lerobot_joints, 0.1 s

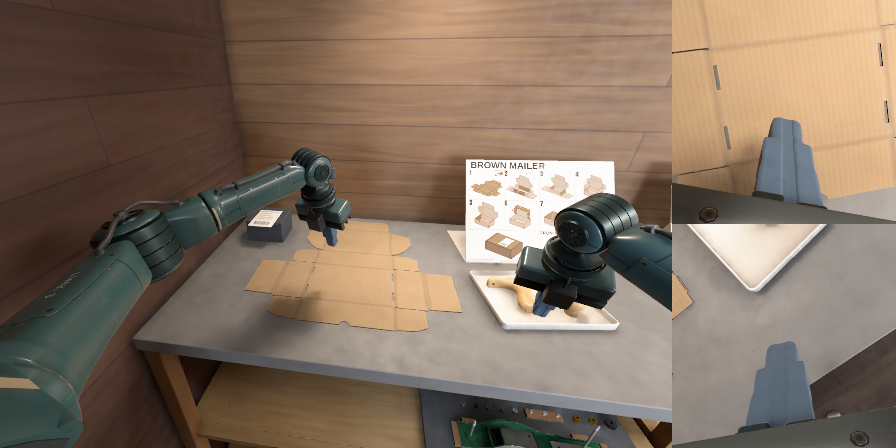R joints 77 19 -65 75 55 -94 53, 612 -105 138, 35 -2 -94, -9 -100 -1, 0. L joints 83 41 -72 65 73 -80 19, 649 316 143, 35 -3 -94, -6 -100 1, 0. Torso joints 402. Base. Head 26 27. Camera 111 40 499, 80 39 -46, 44 -90 0
{"right_j1.pos": 76.6, "right_j2.pos": 19.2, "right_j3.pos": -65.0, "right_j4.pos": 75.5, "right_j5.pos": 55.4, "right_j6.pos": -93.9, "right_j7.pos": 53.1, "right_grip.pos": 0, "left_j1.pos": 82.8, "left_j2.pos": 40.9, "left_j3.pos": -72.2, "left_j4.pos": 65.0, "left_j5.pos": 73.4, "left_j6.pos": -79.8, "left_j7.pos": 19.4, "left_grip.pos": 0, "t1.pos": 402.1, "forward.pos": 0.0, "left.pos": 0.0, "turn_left.pos": 0.0, "pan.pos": 26.2, "tilt.pos": 27.4}

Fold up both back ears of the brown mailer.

{"right_j1.pos": 76.5, "right_j2.pos": 18.9, "right_j3.pos": -65.1, "right_j4.pos": 74.6, "right_j5.pos": 55.4, "right_j6.pos": -93.5, "right_j7.pos": 52.6, "right_grip.pos": 0, "left_j1.pos": 82.7, "left_j2.pos": 40.4, "left_j3.pos": -72.3, "left_j4.pos": 64.0, "left_j5.pos": 73.4, "left_j6.pos": -79.6, "left_j7.pos": 19.0, "left_grip.pos": 0, "t1.pos": 402.1, "forward.pos": 11.9, "left.pos": -3.7, "turn_left.pos": 1.4, "pan.pos": 26.2, "tilt.pos": 27.4}
